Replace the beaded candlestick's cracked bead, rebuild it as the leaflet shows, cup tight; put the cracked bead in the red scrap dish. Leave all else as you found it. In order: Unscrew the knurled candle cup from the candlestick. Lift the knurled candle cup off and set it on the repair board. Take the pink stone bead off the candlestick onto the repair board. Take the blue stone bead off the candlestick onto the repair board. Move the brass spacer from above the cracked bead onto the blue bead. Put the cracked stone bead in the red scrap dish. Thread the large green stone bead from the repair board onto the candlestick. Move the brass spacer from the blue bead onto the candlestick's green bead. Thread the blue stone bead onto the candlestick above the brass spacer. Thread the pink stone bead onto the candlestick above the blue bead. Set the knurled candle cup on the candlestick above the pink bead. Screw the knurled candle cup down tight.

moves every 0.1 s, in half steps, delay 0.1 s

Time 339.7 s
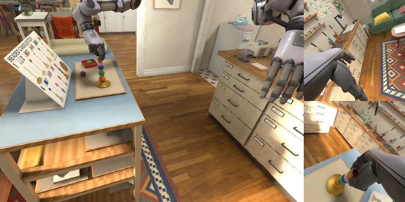C535 R439588469499600502560502420022t514528624i522566625m505565625r488543556l472540551e476523540 L586551345500600500550500586096t515512623i526395624m505394625r484394622l460398603e622517441

R500504502498614500500
R500504502498614502500
R500504502498612502500
R500504502498612502500
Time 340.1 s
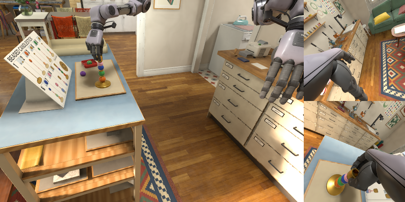C535 R439588469501600501481502402022t514528624i522565625m505565625r488543556l472540551e491529554 L586551345500600500550500586096t515512623i526395624m505394625r484394622l460398603e622517441

R500504502500612502500
R500504502501610504500
R502504502501614504500
R502504502500610502500
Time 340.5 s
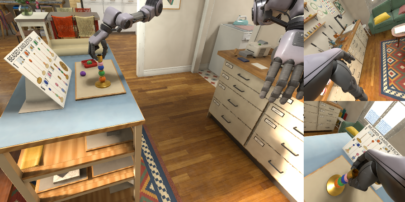C535 R439588469501600500409501458022t514528624i522565625m505565625r488543556l472540551e512533543 L586551345500600500550500586096t515512623i526395624m505394625r484394622l460398603e622518441

R502504502502610502500
R502504502502612502500t503515496
R502504502502612502500
R502504502502612500500
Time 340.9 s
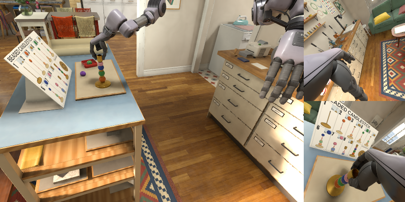C535 R439588469500600500408500538022t514528624i522565625m505565625r488543556l472540551e512530524 L586551345500600500550500586096t515512623i526395624m505394625r484394622l460398603e622518441

R502504502502612500500
R502504502502612500500
R502504500502610500500
R502504500500606500500
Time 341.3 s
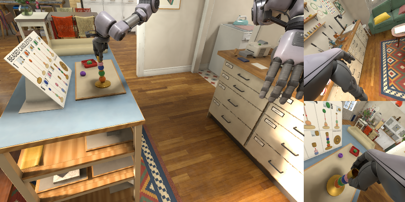C535 R439588469499600500466500594022t514528624i522565625m505565625r488543556l472540551e499521506 L586551345500600500550500586096t515512623i526395624m505394625r484394622l460398603e622518441

R504502499500588500500
R504502499502566498500
R502502500500538498500
R502502500500514498500
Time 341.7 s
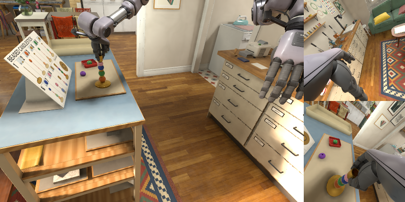C535 R439588469499600501515499599022t515528624i522566625m505565625r488543556l472540551e489513498 L586551345500600500550500586096t515512623i526395624m505394625r484394622l460398603e622518441

hold
hold
Rt502511497i499493498m500495498
R502502500500496500500t500504499i500498499m500498499
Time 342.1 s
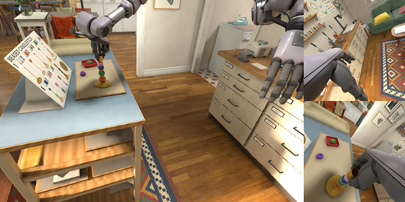C535 R439588469500600501516499599023t515528624i522566625m505565625r488543556l472540551e488513497 L586551345500600500550500586096t515512623i526395624m505394625r484394622l460398603e622518441

R502500500500476500500t500499500i500501500m500501500
R502500500498452498500
R502500502498424500500t500499500m500501500
R500500500500400500500t500499500i500501500m500501500
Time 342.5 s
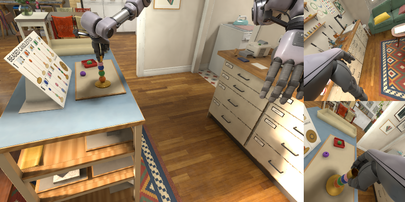C535 R439588469500600500490500599026t515527624i522568626m505567625r488543556l472540551e492516500 L586551345500600500550500586096t515512623i526395624m505394625r484394622l460398603e622518441

R500502500500392500500t500497500i500503500m500503500
R500502500500388502500t500495500i501506500m500506500r500499503l500499502
R502500502500388502500i500505500r500499505l500499504
R500500502498392500500i500502500r500499505l500499504
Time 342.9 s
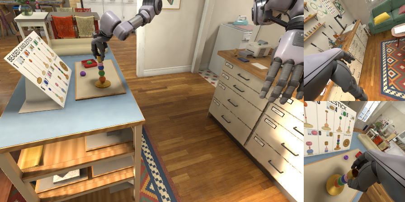C535 R440588469501600501415500553035t515522624i523573626m505572625r488542558l472539552e510529520 L586551345500600500550499586096t515512623i526395624m505394625r484394622l460398603e622517441

R498500502498388500500r500499505l500499505
R500500502498388500500r500499505l500499504
R500500500498388500500r500499504l500499504
R498500500496390501500r500499503
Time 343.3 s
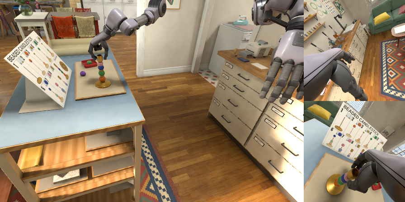C535 R440588469501600502401501483037t515521624i523573626m505573625r489541564l473538557e514532534 L586551345500600500550500586096t515512623i526395624m505394625r484394622l460398603e622517441

R498500502496390501500
R498498502498388498500
R498498500498390498500
R498498498497390496500
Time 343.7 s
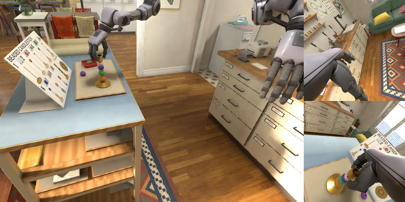C535 R440589470499600502456501410037t515521624i523573626m505573625r489540566l473538559e501531553 L586551345500600500550500586096t515512623i526395624m505394625r484394622l460398603e622518441

R500498498499392496500
R498496498499388496500
R498498498499390496500
R498496498499390496500
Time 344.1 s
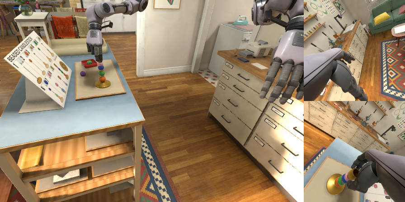C535 R440589470498600502527502404037t515521624i523573626m505573625r489540566l473538559e486528552 L586551345500600500550500586096t515512623i526395624m505394625r484394622l460398603e622518441

R498496498499390496500
R498498498499390496500
R500498498501388496500
R502496498504392497500
